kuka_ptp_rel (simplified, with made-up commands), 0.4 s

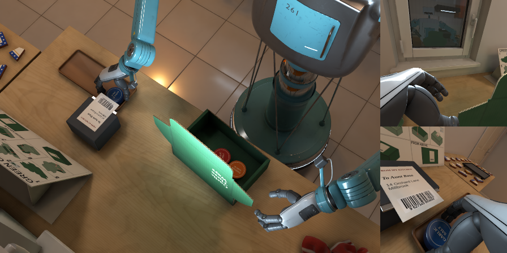R joints 58 50 -70 83 31 -75 114, 564 -405 25, 21 13 -97, 36 -93 -5, 70, tips 15 4 124, 21 89 125, 4 90 125. L joints 60 35 -30 73 73 -63 31, 645 209 241, 2 -71 -71, -100 -3 0, 44, tips 15 -18 124, 21 -77 126, 4 -76 125. Torso joints 364. Base. Camera 992 265 1382, -32 -27 -91, -60 80 -2

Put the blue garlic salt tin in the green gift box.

R: PTP_REL {A1 0.02, A2 -0.06, A3 -0.01, A4 -0.16, A5 0.01, A6 0.08, A7 -0.06}
R: GRIP(60.0)
R: SET_thumb({thumb_x 0.0, thumb_y 5.3, thumb_z 0.0})
R: SET_index({index_x 0.1, index_y -5.2, index_z 0.0})
R: SET_middle({middle_x 0.0, middle_y -4.8, middle_z 0.0})
L: GRIP(44.0)
